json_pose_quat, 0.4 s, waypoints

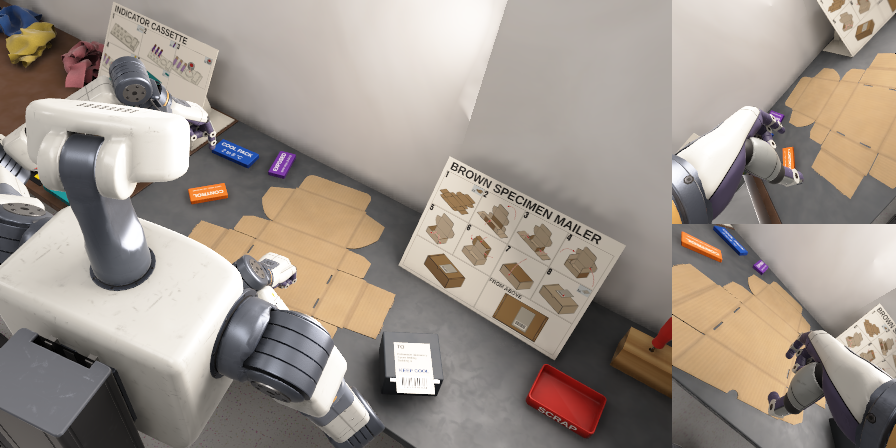R 382 -31 102, 11 -4 -99, 99 1 11, 39, tips 15 9 119, 15 81 114, 6 44 74, -10 40 67, -21 39 60. L 527 231 285, -5 -2 -100, -87 49 3, 47, tips 15 -4 126, 15 -88 127, 6 -43 73, -10 -40 65, -21 -39 59. Base. Camera -289 -400 1134, 64 23 -73, 39 -92 6
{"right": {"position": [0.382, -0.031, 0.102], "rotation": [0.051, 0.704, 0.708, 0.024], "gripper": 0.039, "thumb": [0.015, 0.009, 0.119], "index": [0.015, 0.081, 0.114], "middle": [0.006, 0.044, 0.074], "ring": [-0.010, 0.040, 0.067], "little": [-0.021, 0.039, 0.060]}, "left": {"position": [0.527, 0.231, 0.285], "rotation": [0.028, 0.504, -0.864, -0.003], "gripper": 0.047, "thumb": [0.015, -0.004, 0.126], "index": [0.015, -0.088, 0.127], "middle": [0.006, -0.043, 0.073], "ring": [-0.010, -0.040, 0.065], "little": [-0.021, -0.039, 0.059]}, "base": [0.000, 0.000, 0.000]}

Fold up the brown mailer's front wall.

{"right": {"position": [0.370, 0.006, 0.054], "rotation": [0.062, 0.665, 0.744, 0.015], "gripper": 0.029, "thumb": [0.015, 0.019, 0.109], "index": [0.016, 0.075, 0.107], "middle": [0.006, 0.044, 0.073], "ring": [-0.010, 0.040, 0.065], "little": [-0.021, 0.039, 0.059]}, "left": {"position": [0.522, 0.142, 0.202], "rotation": [0.050, 0.286, -0.957, 0.003], "gripper": 0.044, "thumb": [0.015, -0.004, 0.125], "index": [0.015, -0.089, 0.126], "middle": [0.006, -0.044, 0.073], "little": [-0.021, -0.039, 0.060]}}
